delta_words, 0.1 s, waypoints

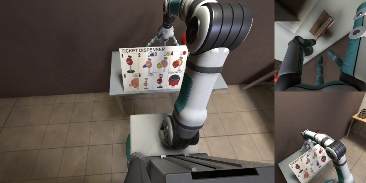R 188 518 661, 5 99 13, 8 -14 99, 48, tips 0 -33 146, 113 -37 129, 19 26 147, -19 26 147, -109 -36 133. Base. Camera 692, 0 88 47, 100 0 0

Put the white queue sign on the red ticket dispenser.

R left 21 down 40 near 7 tipnear 7 ccw 13 tipleft 2 open 1t500500500i500500500m501501500r499501500l498499498 B500501500
